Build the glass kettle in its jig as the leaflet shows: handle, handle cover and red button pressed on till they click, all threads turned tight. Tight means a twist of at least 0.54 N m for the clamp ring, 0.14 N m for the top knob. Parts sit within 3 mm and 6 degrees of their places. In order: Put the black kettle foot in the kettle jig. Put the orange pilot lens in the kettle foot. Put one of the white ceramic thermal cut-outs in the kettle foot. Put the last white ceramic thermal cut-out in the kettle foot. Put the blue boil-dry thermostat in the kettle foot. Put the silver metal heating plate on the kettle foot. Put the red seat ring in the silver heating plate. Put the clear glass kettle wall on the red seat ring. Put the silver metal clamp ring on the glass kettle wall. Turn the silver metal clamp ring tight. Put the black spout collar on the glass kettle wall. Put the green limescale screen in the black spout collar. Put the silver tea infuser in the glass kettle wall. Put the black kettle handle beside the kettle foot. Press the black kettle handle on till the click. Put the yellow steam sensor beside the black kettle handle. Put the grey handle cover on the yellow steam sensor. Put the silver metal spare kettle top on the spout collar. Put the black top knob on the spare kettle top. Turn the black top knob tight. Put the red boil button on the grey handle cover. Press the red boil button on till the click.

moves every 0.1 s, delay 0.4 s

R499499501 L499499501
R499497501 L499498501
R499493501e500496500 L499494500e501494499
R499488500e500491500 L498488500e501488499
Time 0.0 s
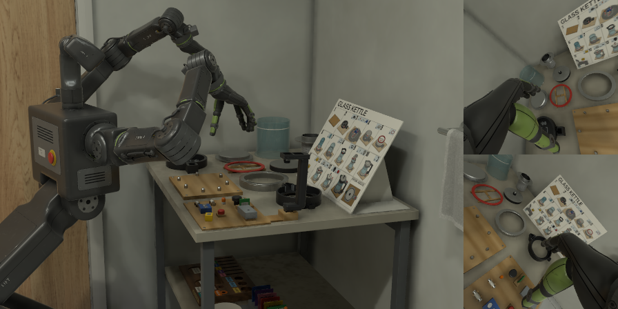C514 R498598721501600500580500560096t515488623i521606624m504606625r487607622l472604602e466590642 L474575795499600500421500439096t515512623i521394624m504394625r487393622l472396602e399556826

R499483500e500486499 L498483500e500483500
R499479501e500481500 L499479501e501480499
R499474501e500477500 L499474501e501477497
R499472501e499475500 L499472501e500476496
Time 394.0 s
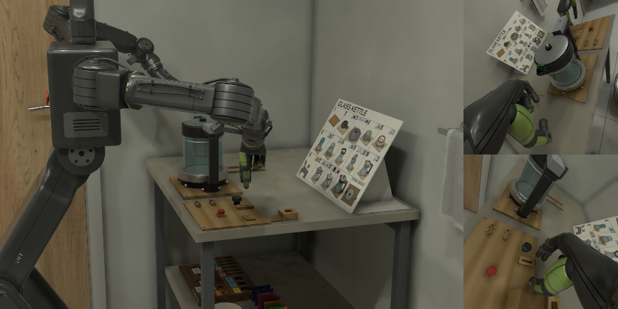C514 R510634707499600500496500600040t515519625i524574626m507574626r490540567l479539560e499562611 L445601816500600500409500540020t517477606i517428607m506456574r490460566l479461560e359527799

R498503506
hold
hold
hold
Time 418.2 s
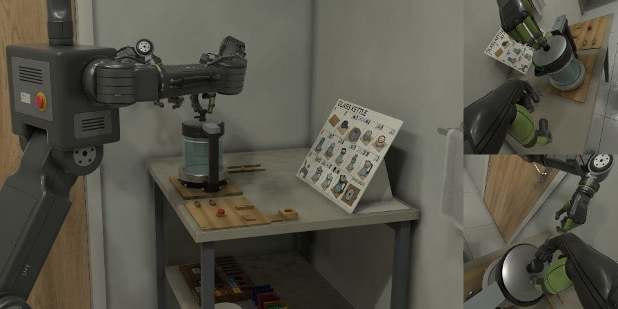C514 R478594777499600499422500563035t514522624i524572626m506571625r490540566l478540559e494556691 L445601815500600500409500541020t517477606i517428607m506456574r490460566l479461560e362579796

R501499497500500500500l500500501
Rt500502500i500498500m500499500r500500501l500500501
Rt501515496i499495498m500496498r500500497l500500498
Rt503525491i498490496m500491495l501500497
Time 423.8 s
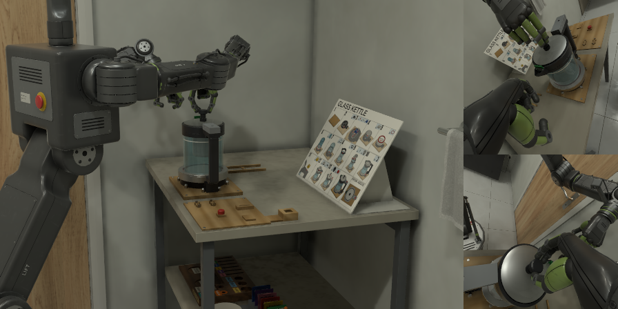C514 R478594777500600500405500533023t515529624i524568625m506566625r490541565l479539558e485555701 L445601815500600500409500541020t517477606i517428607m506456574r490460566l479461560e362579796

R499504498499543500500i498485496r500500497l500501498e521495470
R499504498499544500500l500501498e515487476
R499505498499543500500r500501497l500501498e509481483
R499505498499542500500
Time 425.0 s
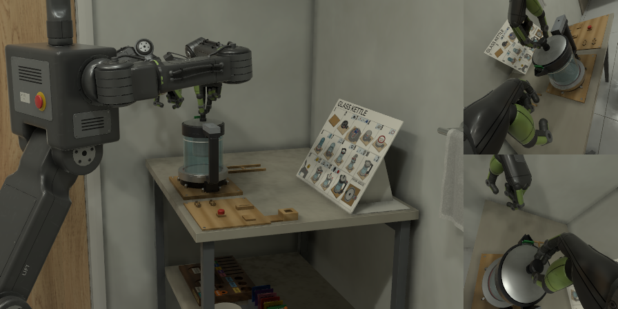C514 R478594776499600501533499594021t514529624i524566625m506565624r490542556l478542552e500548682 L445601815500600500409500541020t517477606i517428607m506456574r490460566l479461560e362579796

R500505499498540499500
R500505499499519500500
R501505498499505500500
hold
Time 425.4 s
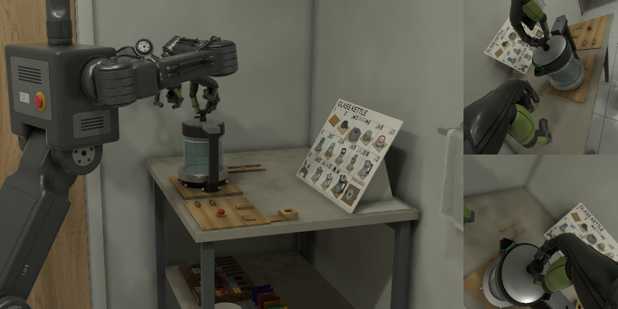C514 R478594776499600501589500545021t514529624i524566625m506565624r490542556l478542551e489545695 L445601815500600500409500540020t517477606i517428607m506456574r490460566l479461560e362579796

hold
R500502498t503517495i498492498m500494498
R501500498499497501500t500503500i500499500m500499500
R501500498500479501500t500498500i500502500m500502500
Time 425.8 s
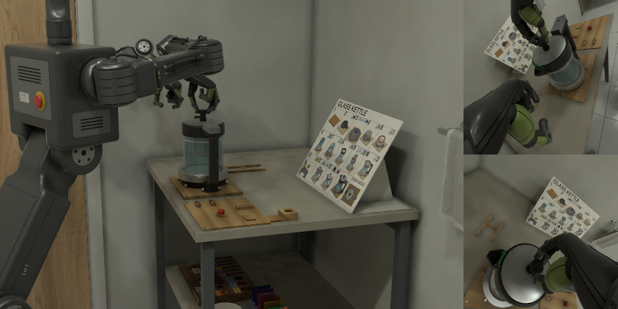C514 R477594777500600501599500511021t515529624i524566625m506564624r490543556l478542551e482546702 L445601815500600500409500540020t517477606i517428607m506456574r490460566l479461560e363579796

R501500498500459500500t500497500i500504500m500504500
R500500497500449500500t500496500i500504500m500505500e532501466
R500499497501447500500i500503500
R499497498501447500500i500501500r500499502l500499502
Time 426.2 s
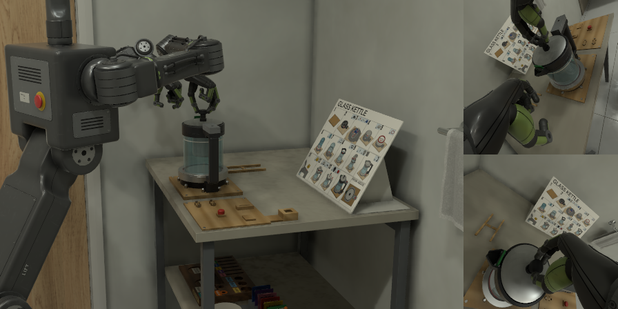C514 R477594777500600500599500512022t515528624i524566625m507564624r490543556l478542551e482546702 L445601815500600500409500541020t517477606i517428607m506456574r490460566l479461560e363579796

R499498498501448500500r500499504l501498502e520511472
R500498499501451500500e514507478
R501498499501454500500l500500502
R501498499501455501500l500500501
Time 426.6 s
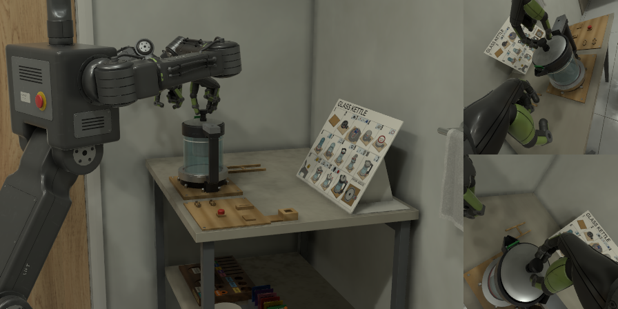C514 R478594776500600500571500571031t515524624i524571625m506569624r490543556l478542551e495546689 L446601815500600500409500541020t517477606i517428607m506456574r490460566l479461560e362579796

R501498499501456501500r500499501l500500501
R501498500502456500500l500500501
R500499499501454500500e487509521
R500499499501454500500m500501501r500500501l501500502
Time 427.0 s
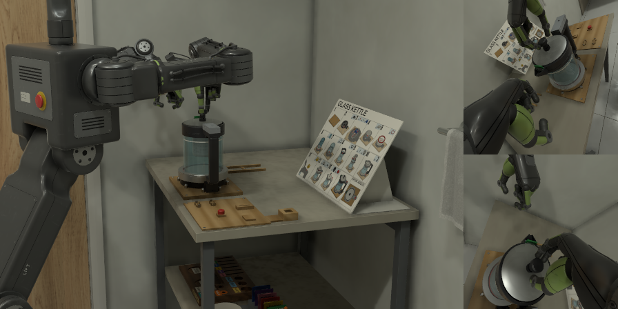C514 R478594776501600499506501600032t515523624i524571625m506570624r490542559l479540554e501550680 L445601815500600500409500540020t517477606i517428607m506456574r490460566l479461560e362579796

R500498499501457500500r500500502l501500502
R499499499501461500500
R500499499501466500500t500505500i500495500m500496500r500499505l500499504
R500499498501480500500m500495500
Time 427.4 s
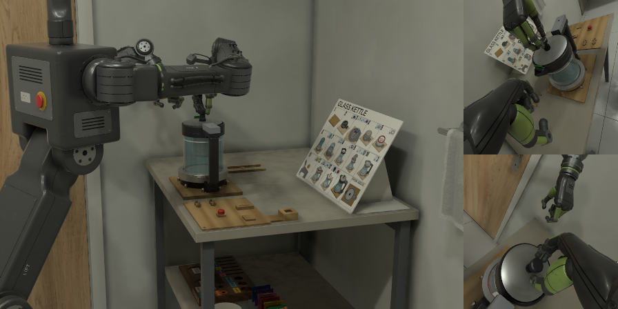C514 R478594776500600499444501583032t515523624i524571625m506570624r490541560l478540555e499556684 L445601815500600500409500540020t517477606i517428607m506456574r490460566l479461560e362579796

Ri500495500m500495500
R501499496500499499500t500499500i499499500m500495500
Rm500495500
Rt501507498i499495499m500498499r500500499l501500499
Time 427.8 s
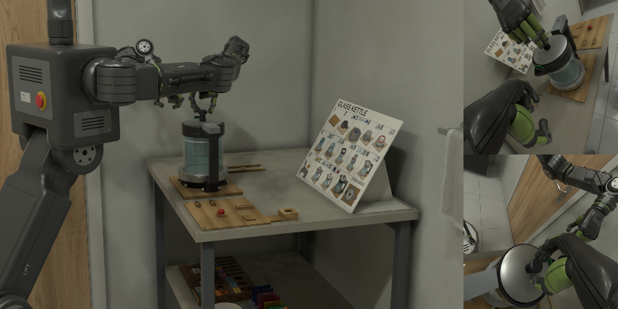C514 R478594777499600500408499538032t515523624i524570625m506570625r490540563l479540557e486556699 L445601815500600500409500540020t517477606i517428607m506456574r490460566l479461560e362579796

Rt501518495i499490497m499494497r500500497l501500497
Rt502522494i499489497m499493496
R499499498500504500500t502520495r500500497
R500499498500516500500i498489497r500500497l501500497e517502484
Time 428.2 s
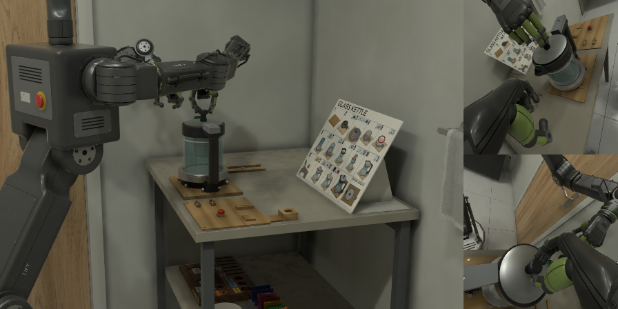C514 R478594777500600500405500532026t515525624i524568626m506564625r490540566l478539560e485555701 L445601815500600500409500541020t517477606i517428607m506456574r490460566l479461560e362579796

R500500497500528500500
R500501496500535500500t503519494i498488496m500493497r500500497
R499502496500540500500t503522493i498486496m500492497r500500497l500500498
R499504497500544500500t504526490i498484495m500490496l500500498
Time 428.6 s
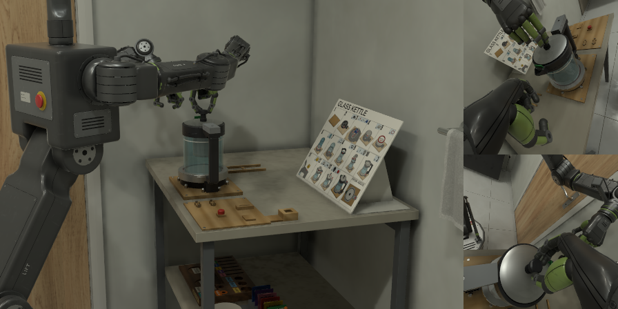C514 R478594777500600500406500534021t515528624i524567625m506562624r490540563l479539557e485555700 L445601815500600500409500541020t517477606i517428607m506456574r490460566l479461560e362579796

R499504498500544500500r500501497l500500498e514486478
R498504498499542500500l500501498
R498504498499542501500t506526491
R498504498499542500500e499495501
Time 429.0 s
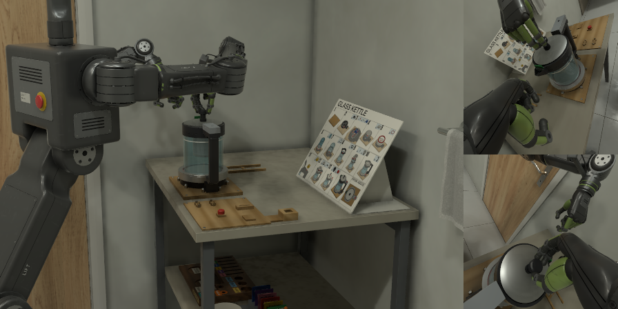C514 R478594777500600500433500574021t514529624i524566625m505562624r490539560l479539554e497556687 L445601815500600500409500541020t517477606i517428607m506456574r490460566l479461560e362579796

R499504499499542500500r499501499l500501499e495507510 L500499499
R499504499499546500500e490505518
R499504499499550500500e483499528
R499504500498552499500r500502499l500501500e477495533
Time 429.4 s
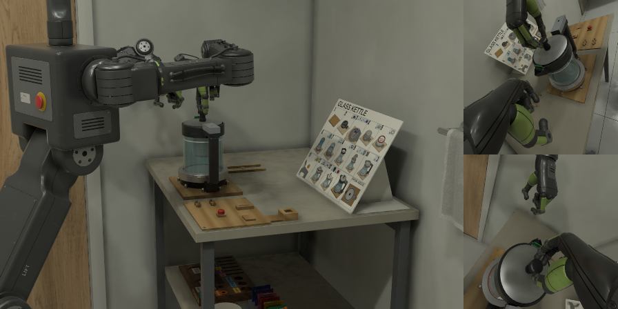C514 R478594776500600500490500600020t513529624i524566625m506562624r490540557l479540552e501549679 L445601815500600500409500541020t517477606i517428607m506456574r490460566l479461560e362579796

R499505500498553499500e471495537
R499505500498553500500e466493538
R500505500498552500500e463497537
R500504499498536499500t507527490m500492497e472501526
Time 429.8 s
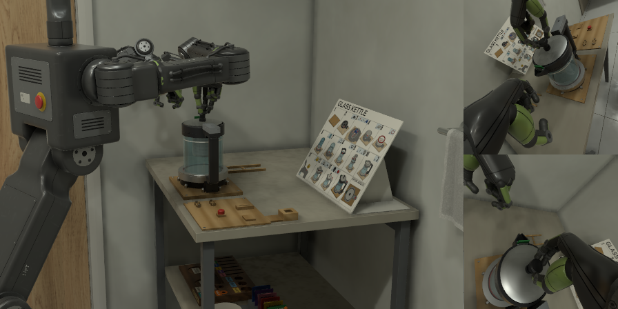C514 R478594776499600501554500584020t513529624i524566625m506562624r490541556l478541551e498549685 L445601814500600500409500541020t517477606i517428607m506456574r490460566l479461560e362579796

R500504499499515499500
hold
hold
hold
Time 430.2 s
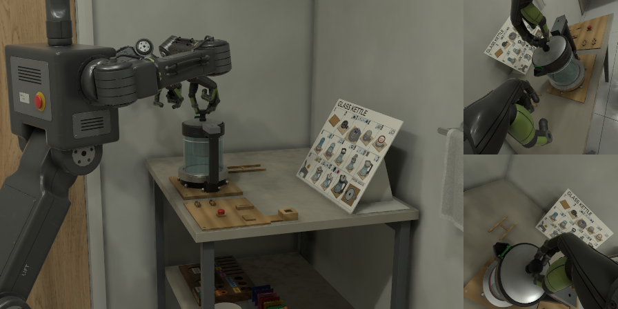C514 R478594776499600501597501524020t513528624i524566625m506562624r490543556l478542551e485546700 L445601815500600500409500541020t517477606i517428607m506456574r490460566l479461560e363579796

R500502498t504514497i498492498m500496499
R500500498499497500500t499500500i500499500m500499500
R501499498499479501500t500498500i500502500m500502500
R500500498499459501500t500496500i500504500m500504500
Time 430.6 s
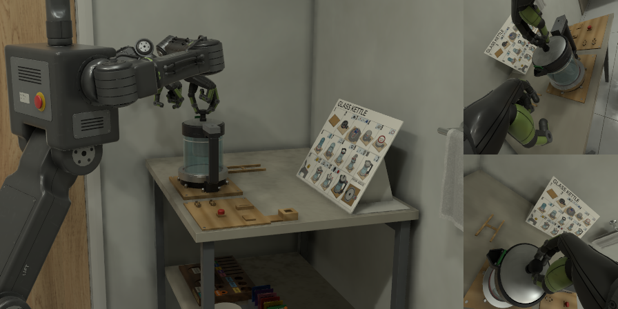C514 R478594777500600501599500511020t513529624i524566625m506562624r490543556l478542551e482546702 L445601814500600500409500541020t517477606i517428607m506456574r490460566l479461560e363579796

R500500497500449500500t500495500i500506500m500507500r500499502l500499501e532501466
R499498497501448500500t501496500i500505500m501509501r500497503l500500503
R499497497501448500500i500502500m501506501r500498506l500499504
R500498498501448500500i500499500r500499504l501497504e520511472
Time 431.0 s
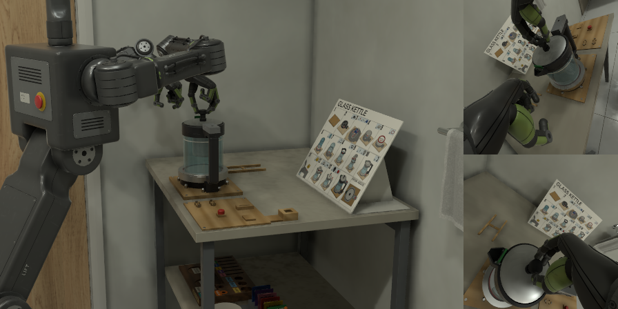C514 R478594777500600501597500523023t513526624i524567625m505562624r490543556l478542551e485545700 L445601815500600500409500541020t517477606i517428607m506456574r490460566l479461560e363579796

R501498499501451500500t501500500r500500503l501498505e514507478
R501498499501455500500r500500502
R501498499501457501500r500500502
R501498499501457501500r500500502l500500502
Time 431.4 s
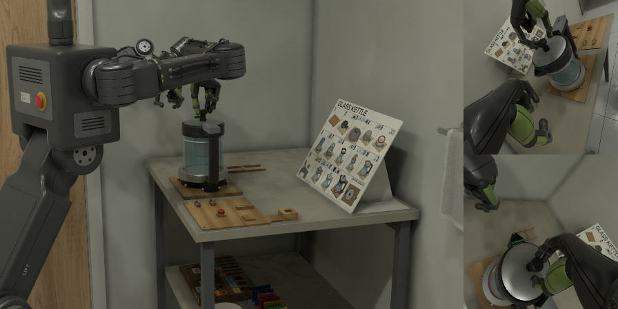C514 R477594776500600500555501583035t514522624i524573625m506571625r490540559l478541554e497547686 L445601815500600500409500540020t517477606i517428607m506456574r490460566l479461560e362579796

R502498499501457500500r500500502
R501499499501456500500r500500502e489509519
R500499499501455500500r500500502
R499498499502457500500
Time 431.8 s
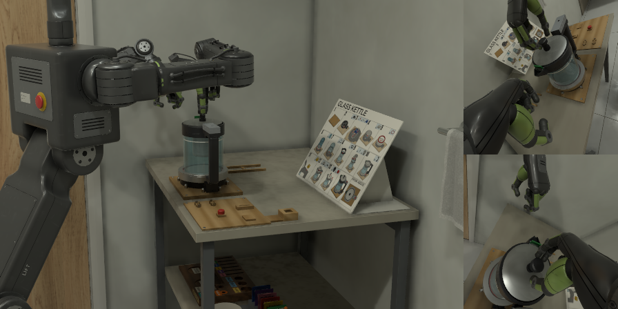C514 R478594776500600499490501600034t515522624i524571625m506572625r490540563l479539558e501552680 L445601815500600500409500540020t517477606i517428607m506456574r490460566l479461560e362579796

R499499499501461500500
R500500499501465499500t500504500i500495500m500496500
R500499498501477499500t500510500m500490500
Ri500495500
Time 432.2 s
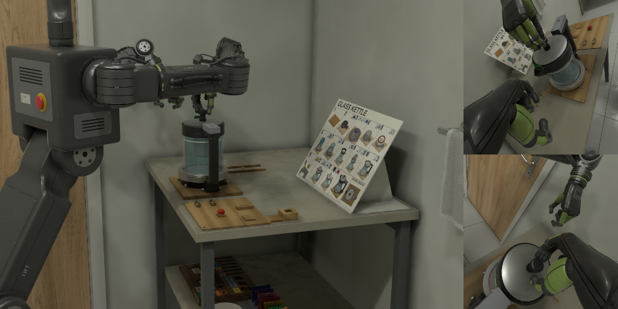C514 R478594776500600500433500574034t515522624i524571625m506572625r490540565l478539560e497556687 L445601815500600500409500540020t517477606i517428607m506456574r490460566l479461560e362580796

Rt500503500i500494500m500495500
Rt501504499i499496499m500498499
Rt502518494i498490497m499492496r500500498l501500498
R500500498500500500500t504532487i497485494m499486493r500500497
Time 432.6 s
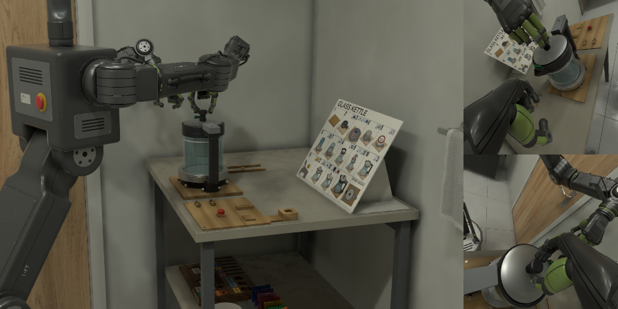C514 R478594777499600500406499534027t515525624i524568626m506568625r490540566l478539560e486556700 L445601815500600500409500540020t517477606i517428607m506456574r490460566l479461560e362580796

R499499498t504531488i498485495l501501497
R499499498500502500500i498484495m500486494r500500497l501500497
R499500498500513500500t503529489i498483495r500500497e513502488
R500502497500527500500l500500498
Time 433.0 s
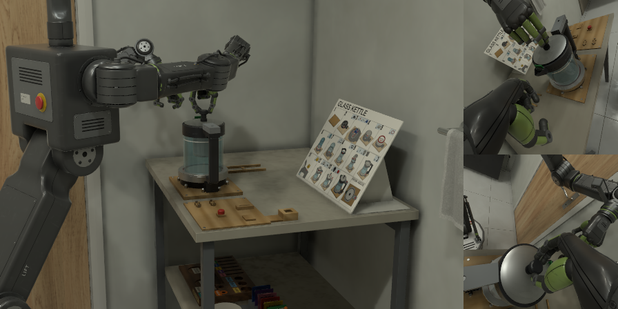C514 R478594776500600501406500533023t515527624i524566626m506565625r490540566l478539559e485555700 L445601815500600500409500541020t517477606i517428607m506456574r490460566l479461560e362580796

R500504496500535500500t504531487r500500497l500500498
R500506496499540500500t505534485i497482494m499484493l500500498e525501467
R500508497499544500500r500501497l500501498e522493470
R499509497499544500500l500501498
